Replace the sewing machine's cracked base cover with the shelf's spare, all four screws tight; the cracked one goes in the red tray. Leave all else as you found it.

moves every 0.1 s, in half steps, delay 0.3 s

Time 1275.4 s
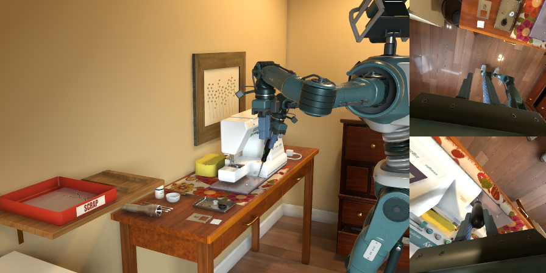C512 R567609713475595517553529420025e647556740 L546573589500600501547500588024e570531519

R500498500526396482500
R500498500526398482500
R498500500526398482500
R498500498526396482500
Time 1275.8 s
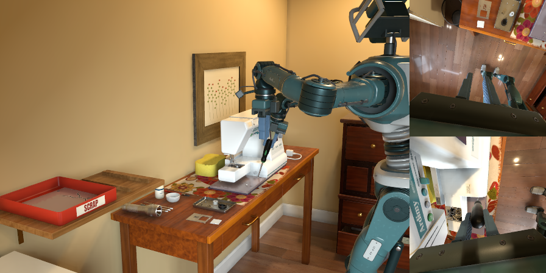C512 R567609714475595517596526497025e646550741 L546573589500600501547500588024e570531519

R500498498526396482500
R500498498526398482500
R498500498526398482500
R498500500526396482500
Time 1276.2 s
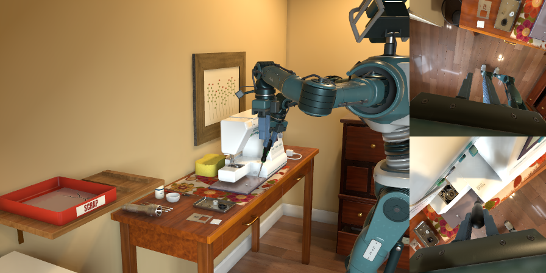C512 R567609714474595517577510562025e645546741 L546573589500600501547500588024e570531519

R500500500528396481500
R500500500527404484500
R498504500515442489500
R498506500506480495500
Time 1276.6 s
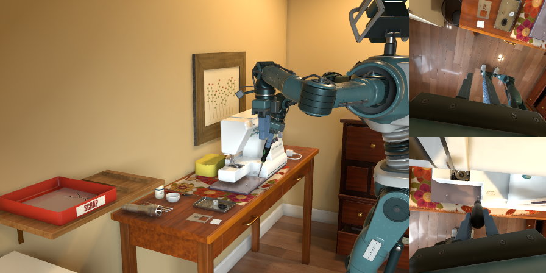C512 R567609713475595517511486598025e644542741 L546573589500600501547500588024e570531519

hold
hold
hold
R500504500
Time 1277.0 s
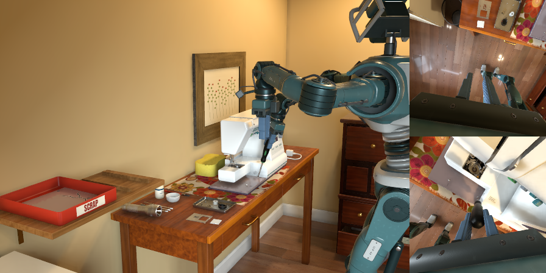C512 R566609713475595517475476594025e642539741 L546573589500600501547500588024e570531519

R502504500498508502500
R502504500489544509500
R502504502477584516500e502512500
R500504502472602519500
R500504502472606519500
R500504502472606519500
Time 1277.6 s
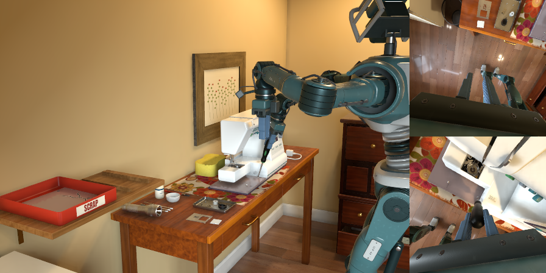C512 R567610713474595518497481598025e643540741 L546573589500600501547500588024e570531519

R502504502470604519500
R502504502470604519500
R502506500472606519500
R502506500472606519500
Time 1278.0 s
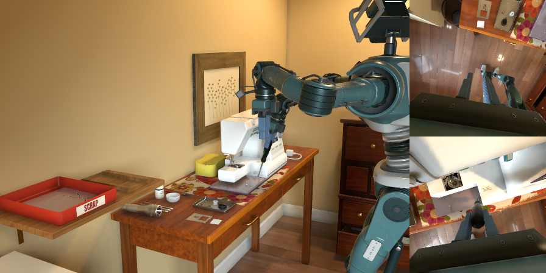C512 R567609713474595518569505572025e644545741 L546573589500600501547500588024e570531519

R502504500472604519500
R502504500470604519500
R502506500470604519500
R502506498472604519500
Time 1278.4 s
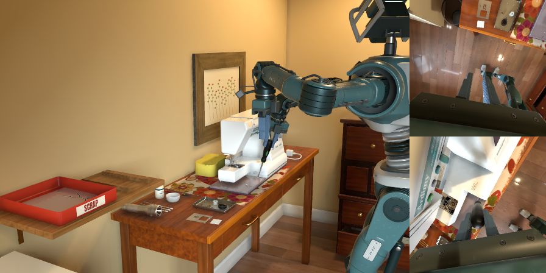C512 R567610714474595518597524510025e645549741 L546573589500600501547500588024e570531519

R500504498473600516500
R500502498479576512500
R500498500485550509500
R502494498489538507500
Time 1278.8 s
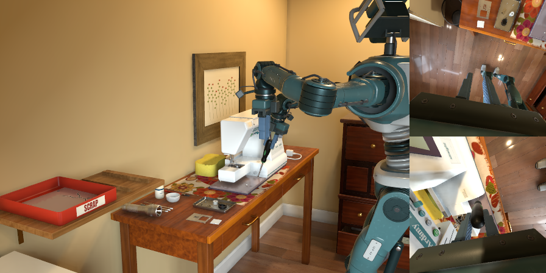C512 R567610713474595518562531428025e647556740 L546573589500600501547500588024e570531519

R502492498490532505500
R502494498494520503500
R500496500498506502500
hold
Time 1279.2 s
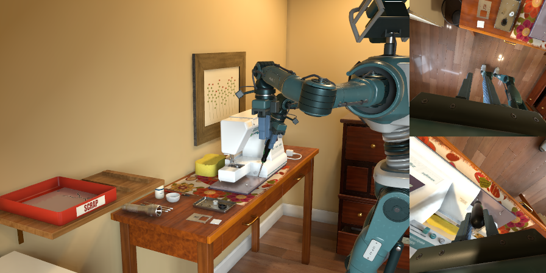C512 R568609713475595517530525408025e648558739 L546573589500600501547500588024e570531519

hold
R506482495508472495500
R511462489515442489500
R522450474519426484500
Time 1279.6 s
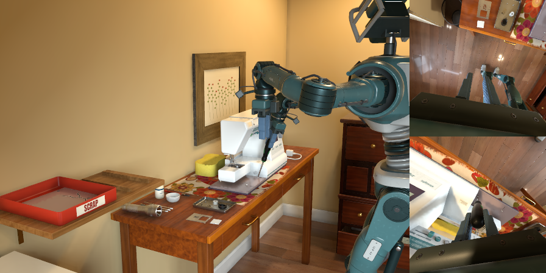C512 R568608713474595517522523405025e648558739 L546573589500600501547500588024e570531519

R530448457518420480500
R536448451518418478500
R537450448516416476500
R541454448516416474500
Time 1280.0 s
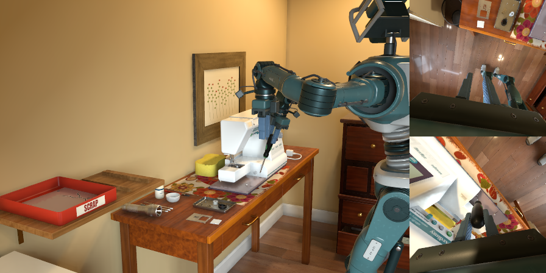C512 R571600709475595517561529427025e647551741 L546573589500600501547500588024e570531519

R545460448516414474500
R550466449516412472500
R552472451513410471500
R552474451511408471500e477454490
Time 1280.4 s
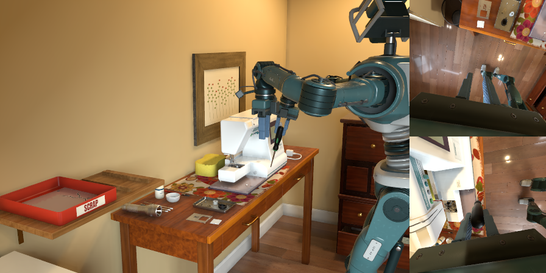C512 R580590698482597516596521482025e643544741 L546573589500600501547500588024e570531519

R552474451509406471500e477442490
R554472451507404471500e479442486 Le498502500
R550476455503410472500e478450482
R532486471502442482500e485472487
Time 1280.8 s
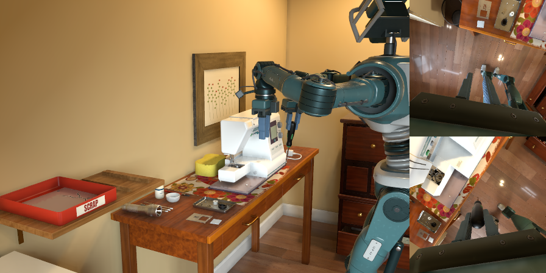C512 R590585688490598517591502541025e639537739 L546573589500600500547500588024e570531519

Re493492495
R500500500500498498500
hold
R500500500
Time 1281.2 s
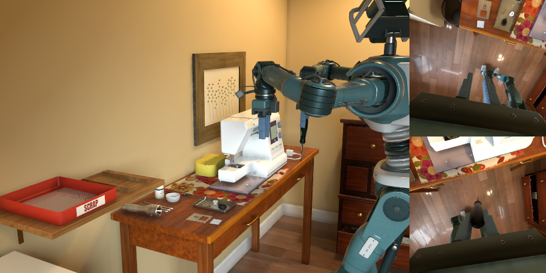C512 R600580679498598518549485586025e635527736 L546573589500600501547500588024e570531519

B503504500
B507509500
B512515500
B517521501
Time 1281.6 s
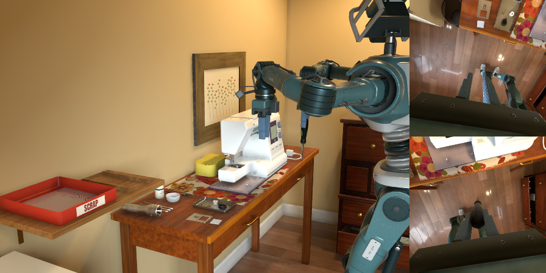C512 R600580680498598518549485586025e634527736 L546573589500600501547500588024e569531519

B521526501
B524530501
B525533501
B527535501
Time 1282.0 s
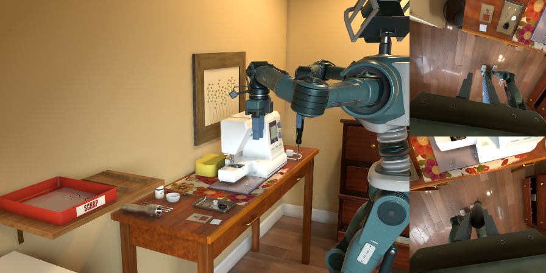C512 R591580676498598518549485586025e624527732 L537573586500600500547500588024e559531515

B527535501
B527534501
B525531501
B522528501
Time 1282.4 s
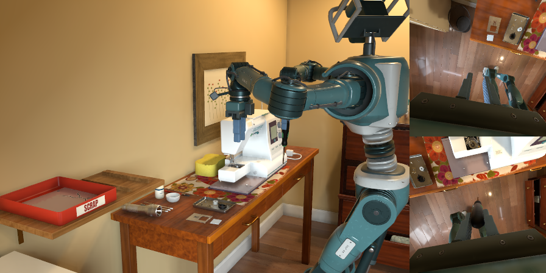C512 R574580668498598518549485586025e606527724 L520573578500600501547500588024e542531507

B519525501
B515520501
B511514501
B506507500
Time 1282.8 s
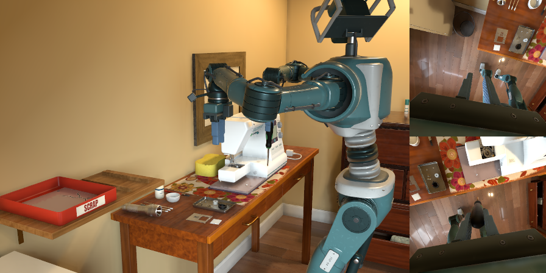C512 R559580662498598518548485586025e594527719 L506573572500600501547499588024e530531502

B505503500
B514505500
B528510499
B541515499
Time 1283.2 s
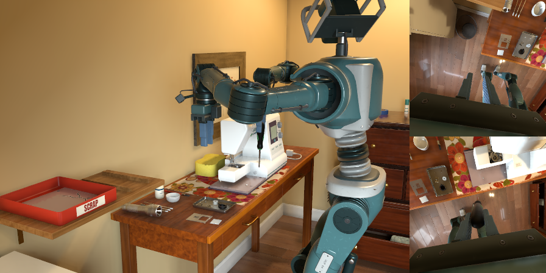C512 R551580659498598518548485586025e586527716 L498573568500600501547499588024e523531498

B548517499
B547517499
B538514499
B523509500
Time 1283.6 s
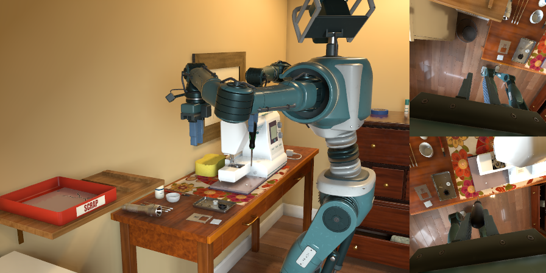C512 R538580661498598518548485586025e570527719 L484573571500600501547500588024e506531501

hold
hold
hold
hold
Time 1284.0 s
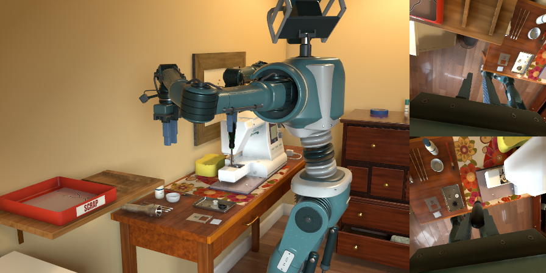C512 R522580664499598518548485586025e558527720 L469573573500600500547499588024e494531503

hold
hold
hold
R511514509501474494500
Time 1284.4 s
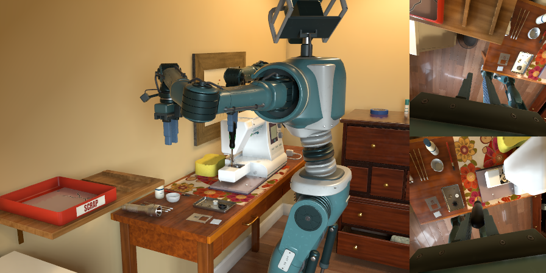C512 R524580663498598518548485586025e558527720 L470573573500600501547500588024e494531503

R518528518503448490500
R522532522505440488500
R524532522505440488500
R524532522505442486500
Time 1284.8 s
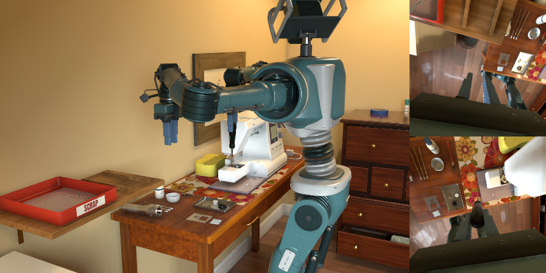C512 R524581664499598518541484590025e559528721 L470573573500600501547500588024e494531503

R522532522505442486500
R522532522503442486500
R524534522503442486500
R524532522505442486500
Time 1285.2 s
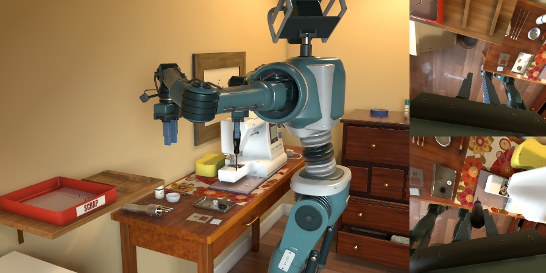C512 R530589670500598521491479597025e565532725 L470573573500600501547500588024e494531503

R522532522505442486500
R522530520503446486500
R520526518503454486500
R513516513503470490500
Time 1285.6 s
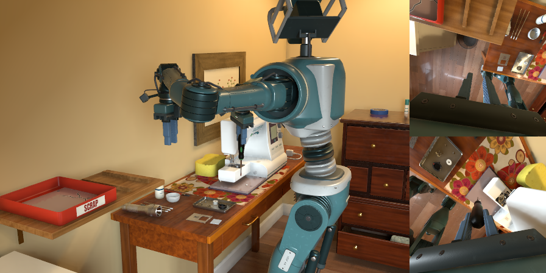C512 R534596674500597524453479586025e568534727 L470573573500600501547500588024e494531503

R507508505502484496500
R502504502500492498500
hold
hold
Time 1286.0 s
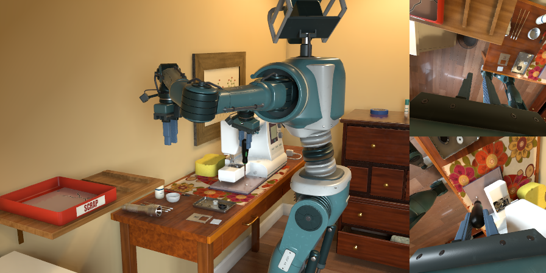C512 R538601678501597526425483564025e572535729 L470573573500600501547500588024e494531503

hold
R508518497
R514536495
R512534497
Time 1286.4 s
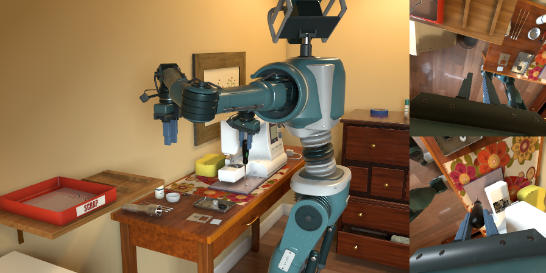C512 R538602678501597526423484562025e572535729 L470573573500600501547500588024e494531503

R504522502
R500512504
hold
hold
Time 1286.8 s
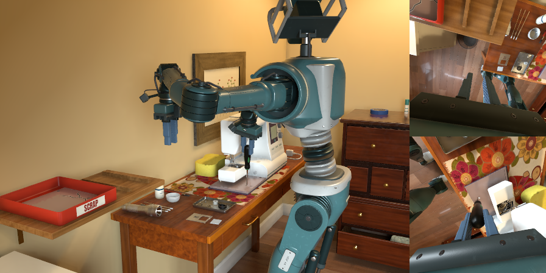C512 R540608678501597526423484562025e573539729 L470573573500600501547500588024e494531503

R500502500
R500504502
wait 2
R500494498
R500484498
R501486506
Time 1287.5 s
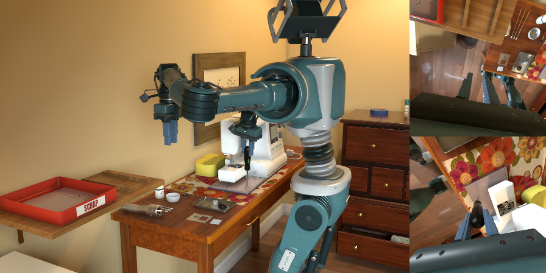C512 R540609678501597526423484562025e573539729 L470573573500600501547500588024e494531503

R501494514
R501498512
hold
hold
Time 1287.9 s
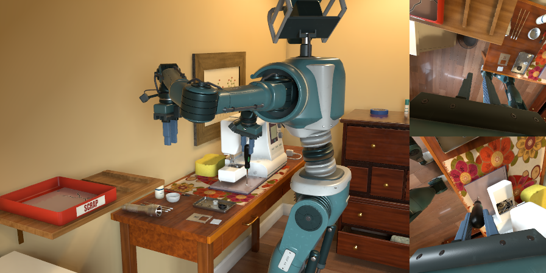C512 R541607679501597526423484562025e574538729 L470573573500600501547500588024e494531503

R500500500
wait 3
R502500500
hold
hold
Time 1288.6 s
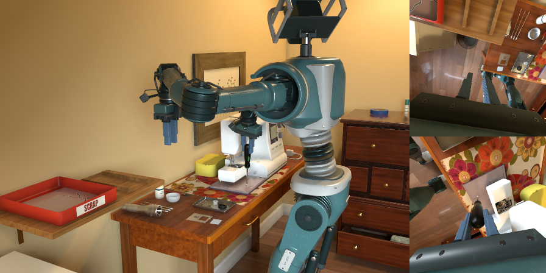C512 R541607680501597526423484562025e575538730 L470573573500600501547500588024e494531503

hold
R498500500
hold
R498504502
R500508502
R500506502
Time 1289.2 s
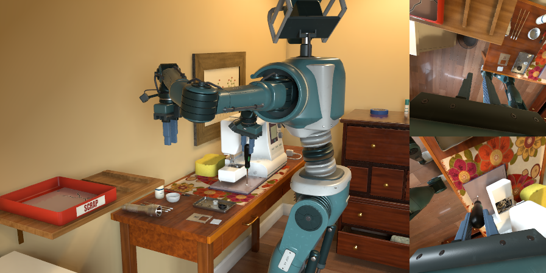C512 R541607680501597526423484562025e575538730 L470573573500600501547500588024e494531503

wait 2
R500500502
R500496500
hold
R502496498
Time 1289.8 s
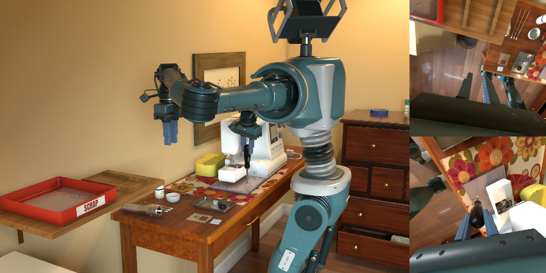C512 R541608680501597526423484562025e575538730 L470573573500600501547500588024e494531503

R502498498
hold
hold
hold
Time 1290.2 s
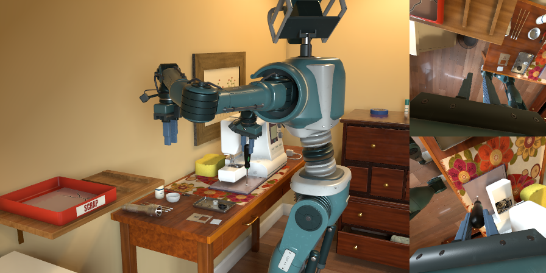C512 R541607680501597526423484562025e575538730 L470573573500600501547500588024e494531503

R500500498
R500504500
R500508502
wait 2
R500504500
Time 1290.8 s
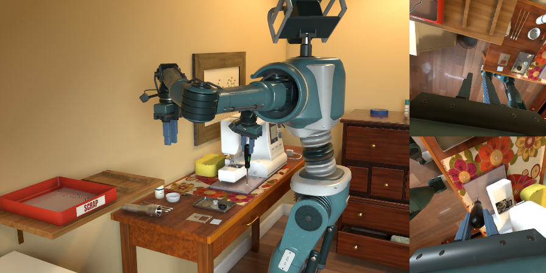C512 R541607680501597526423484562025e575538730 L470573573500600501547500588024e494531503

R500504500500508502500
R500504502499544512500
R500504502500584522500e506512501
R500504502501602528500
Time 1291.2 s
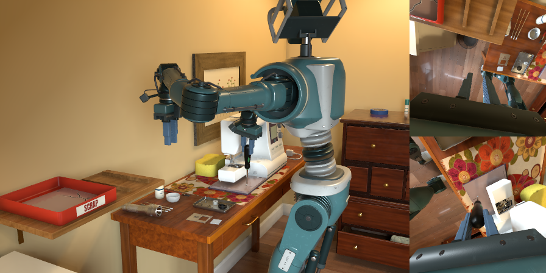C512 R541608680501596526425483564025e575539730 L470573573500600501547500588024e494531503

R502504502501606528500
R502504502501608528500
R502504502501608528500
R502504502499608528500
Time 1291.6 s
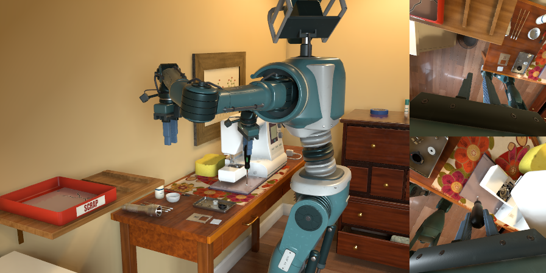C512 R541608680500596526477474594025e576541730 L470573573500600501547500588024e494531503

R502504502499608528500
R502504500499608528500
R502504500500600526500
R502504500499562516500
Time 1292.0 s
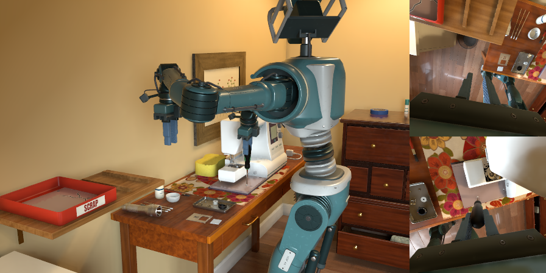C512 R541608680500596527564479574025e578547730 L470573573500600501547500588024e494531503

hold
R502504500498504500500
R502504500498502500500
hold
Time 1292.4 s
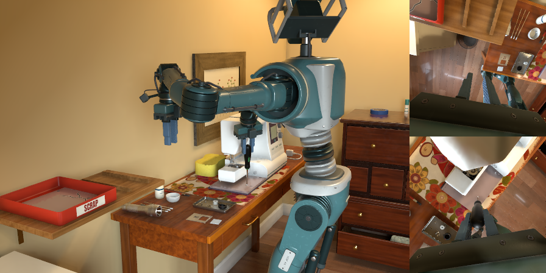C512 R541608680501596527593490536025e579550729 L470573573500600501547500588024e494531503

R500504500498502500500
R500504502499536508500
R502504504498578520500
R502504504499600528500
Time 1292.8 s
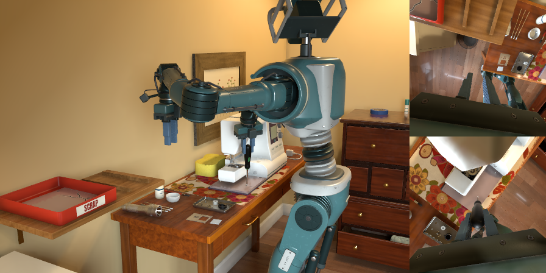C512 R541608680500596527593490535025e580550729 L470573573500600501547500588024e494531503

R502504502501606528500e504504500
R500504500501608528500e498498500
R500504500501608528500e500502500
R502504500501608530500e500498500
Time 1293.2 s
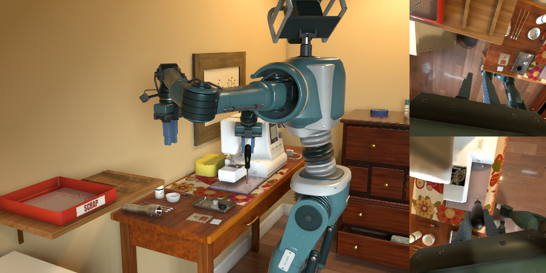C512 R541608681500597526595508469025e581553729 L470573573500600501547500588024e494531503

R502504500501604528500
R500504500500572518500
R500504500501530508500
hold
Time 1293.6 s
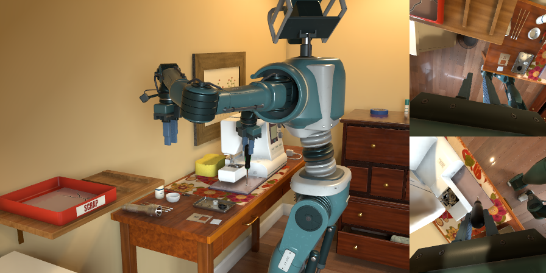C512 R541608680501597526541523412025e581553729 L470573573500600501547500588024e494531503

R500504502
R500504502500502500500
R500504502501536510500e498488504
R502504500500578520500
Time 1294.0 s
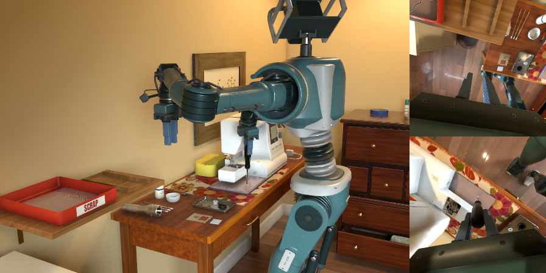C512 R541608680501597526528525407025e582554729 L470573573500600501547500588024e494531503

R502504500500600526500e500498500
R500504500503606528500e498498502
R500504500501606528500e500502498
R500504500503606528500e498502500
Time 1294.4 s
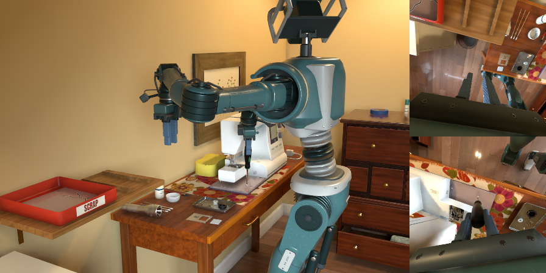C512 R541608680501597526489526404025e582554729 L470573573500600501547500588024e494531503

R500504500503608528500
R500504502501608528500e500498500
R500504502501608528500
R500504502500604526500e504510498
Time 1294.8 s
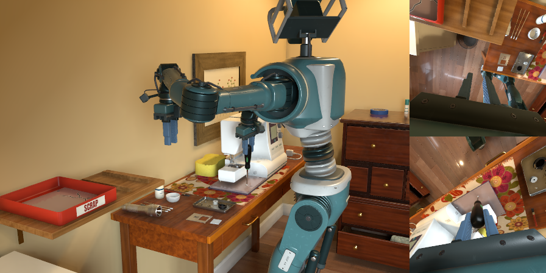C512 R541608680500597526414514451025e581554729 L470573573500600501547500588024e494531503

R500504502502570518500
R502504502501530506500
hold
hold
